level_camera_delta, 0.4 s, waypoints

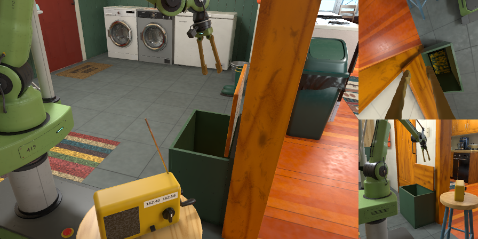R 138 277 960, 29 95 -5, -85 28 44, 44. Camera 1141, 1 46 89, 100 -3 0

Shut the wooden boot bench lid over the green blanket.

R561510642496493497500
